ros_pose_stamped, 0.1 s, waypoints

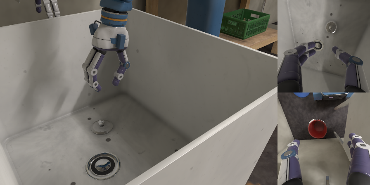R 550 -145 280, 1 -1 -100, 1 100 -1, 126, tips 0 -75 146, 12 74 147, -12 74 147. L 550 219 186, 20 -1 -98, -98 -5 -20, 44, tips 0 31 146, 12 -30 146, -12 -30 146. Camera 818 691 502, -52 -66 -54, -79 62 1
right_pose: {position: {x: 0.5502, y: -0.1452, z: 0.2802}, orientation: {x: 0.007, y: 1.000, z: -0.005, w: 0.003}}
right_gripper: {position: 0.1261}
right_thumb: {thumb_x: 0.0000, thumb_y: -0.0749, thumb_z: 0.1456}
right_index: {index_x: 0.0115, index_y: 0.0740, index_z: 0.1466}
right_middle: {middle_x: -0.0115, middle_y: 0.0741, middle_z: 0.1465}
left_pose: {position: {x: 0.5500, y: 0.2185, z: 0.1860}, orientation: {x: -0.719, y: 0.688, z: -0.077, w: 0.067}}
left_gripper: {position: 0.0436}
left_thumb: {thumb_x: 0.0000, thumb_y: 0.0309, thumb_z: 0.1459}
left_index: {index_x: 0.0115, index_y: -0.0298, index_z: 0.1464}
left_middle: {middle_x: -0.0115, middle_y: -0.0298, middle_z: 0.1464}

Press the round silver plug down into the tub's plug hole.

right_pose: {position: {x: 0.5511, y: -0.1452, z: 0.2800}, orientation: {x: 0.008, y: 1.000, z: 0.000, w: 0.002}}
right_index: {index_x: 0.0115, index_y: 0.0736, index_z: 0.1468}
right_middle: {middle_x: -0.0115, middle_y: 0.0736, middle_z: 0.1468}
left_pose: {position: {x: 0.5630, y: 0.1936, z: 0.1807}, orientation: {x: -0.683, y: 0.729, z: -0.044, w: 0.017}}
left_gripper: {position: 0.0441}
left_thumb: {thumb_x: 0.0000, thumb_y: 0.0311, thumb_z: 0.1463}
left_index: {index_x: 0.0115, index_y: -0.0301, index_z: 0.1464}
left_middle: {middle_x: -0.0115, middle_y: -0.0301, middle_z: 0.1464}
